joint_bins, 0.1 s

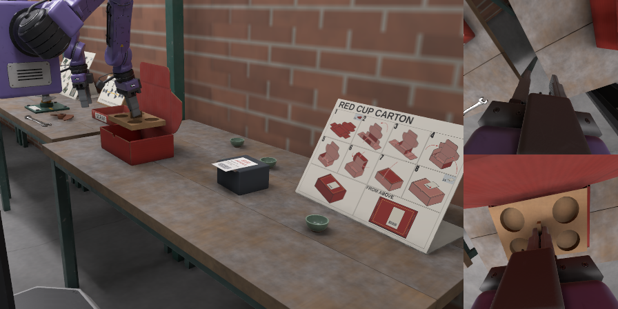R joints 131 -8 39 109 -59 -40 104, 438 1 152, 24 -1 -97, -4 -100 1, 7. L joints 146 3 -11 132 -139 10 87, 386 305 143, 14 -1 -99, -60 -80 -8, 40. Torso joints 807. Base. Camera -324 -1426 509, 62 72 -31, 76 -65 2

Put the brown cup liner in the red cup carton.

121 123 124 124 120 133 134 0 129 127 128 128 128 129 128 108 127 128 128 128
